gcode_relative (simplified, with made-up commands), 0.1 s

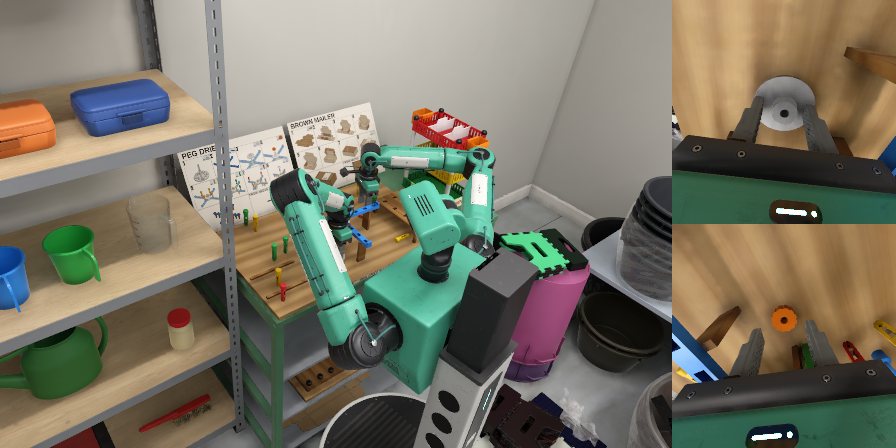R 575 -353 71, 1 0 -100, 91 -42 1, 48. L 479 -104 36, 1 -1 -100, 98 -19 1, 46. Base. Camera -418 921 1166, 53 -60 -60, -71 -70 7

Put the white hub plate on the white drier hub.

T2 G91 G1 X0.3 Y-0.3 Z0.0 A0.0 B0.0 C0.0 S6.2
